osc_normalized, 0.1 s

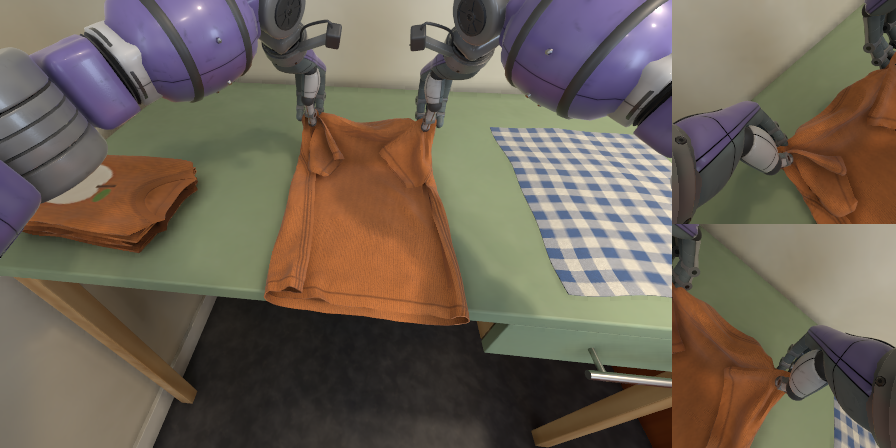R 735 -104 878, -3 0 -100, 99 10 -3, 1, tips 16 43 122, 22 59 125, 4 59 124, -12 55 122. L 736 104 878, -3 0 -100, -99 14 3, 1, tips 16 -42 123, 21 -59 126, 4 -56 125, -12 -51 121. Base. Head 6 46. Camera 208 8 1146, 69 7 -72, 10 -100 0

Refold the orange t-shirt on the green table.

[0.015, -0.001, -0.038, -0.008, 0.009, 0.000, 1.00, 0.000, 0.000, 0.000, 0.000, 0.000, 0.000, 0.000, 0.000, 0.000, 0.000, 0.000, 0.000, 0.016, 0.003, -0.036, 0.001, 0.017, -0.006, 1.00, 0.000, 0.000, 0.000, 0.000, 0.000, 0.000, 0.000, 0.000, 0.000, 0.000, 0.000, 0.000, 0.000, 0.000, 0.000, 0.000, 0.000]
